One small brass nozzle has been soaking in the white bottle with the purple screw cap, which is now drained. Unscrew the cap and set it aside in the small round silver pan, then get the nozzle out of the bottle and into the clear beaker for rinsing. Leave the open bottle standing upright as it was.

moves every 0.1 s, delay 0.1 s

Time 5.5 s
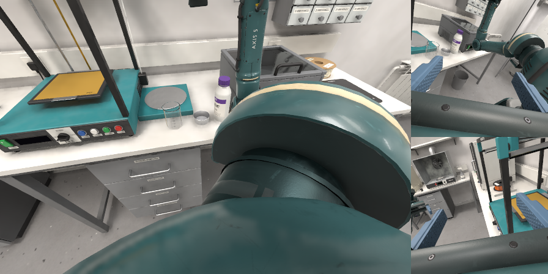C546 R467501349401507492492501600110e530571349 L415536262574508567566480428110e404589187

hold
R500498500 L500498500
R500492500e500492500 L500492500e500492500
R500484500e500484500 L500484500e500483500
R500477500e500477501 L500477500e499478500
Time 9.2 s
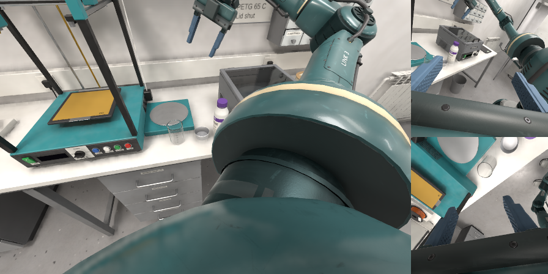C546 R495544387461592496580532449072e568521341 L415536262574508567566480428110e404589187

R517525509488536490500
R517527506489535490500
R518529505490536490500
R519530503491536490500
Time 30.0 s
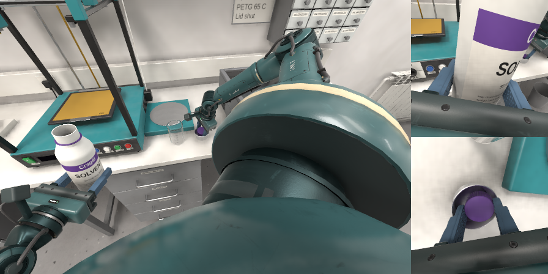C546 R494635388483596524445471578042e554533351 L425591307510521597598516486064e439611189

R500500499500500500505
hold
hold
R500499501
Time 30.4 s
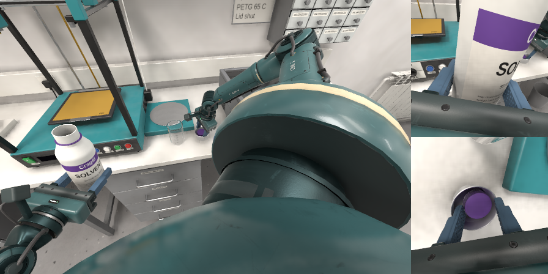C546 R494635388483596524445471578047e555533351 L425591307510521597598516486064e439611189

R500490501
R500480500
R499469497
R496461493499500501500e533540480
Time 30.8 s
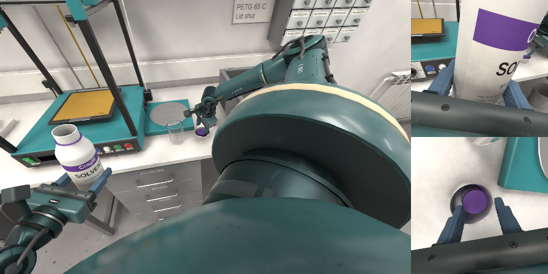C546 R494627388483596524445471578047e564539347 L425591307510521597598516486064e439611189

R488457482497500507500e527542478
R483456472494500513500e522539477 L500500500
R478461463490500519500
R473467457487499523500
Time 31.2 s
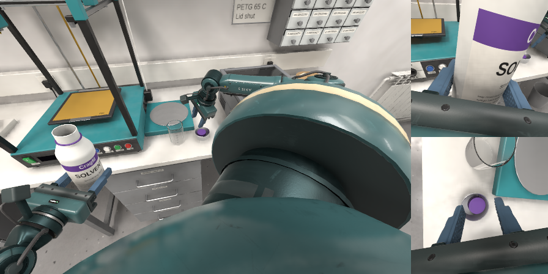C546 R487609377465593515451468581047e574557337 L425591307510521597598516486064e439611189

R469472452484499526500
R468474450482499528500
R468474449480498529500
R469474450479497529500
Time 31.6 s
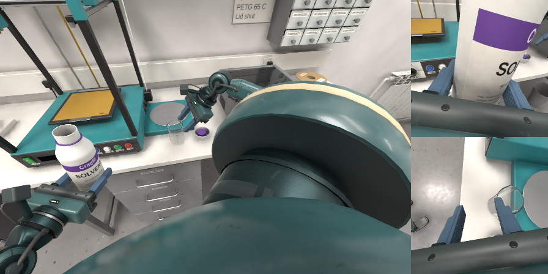C546 R473597356431572493462472588047e576572326 L425591307510521597598516486064e439612189

R470473449478496530500
R471473449478495529500
R472473450478495526500
R473473451479494524500
